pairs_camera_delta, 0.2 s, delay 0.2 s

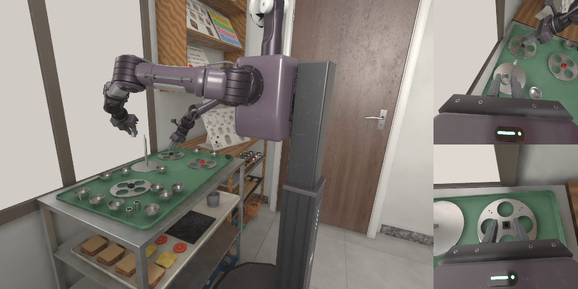R -286 15 1404, -56 70 45, 40 -24 88, 35. L -425 -62 1124, 9 52 85, 99 5 -13, 21. Base. Camera 464, 1 -96 -27

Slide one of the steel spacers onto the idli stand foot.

R: position x=+0 y=+0 z=+0 | L: position x=+13 y=-17 z=+15 rotation rx=+0.0 ry=+0.5 rz=+0.1 grip=-9 | base forward=+0 left=+0 turn_left=+0.0
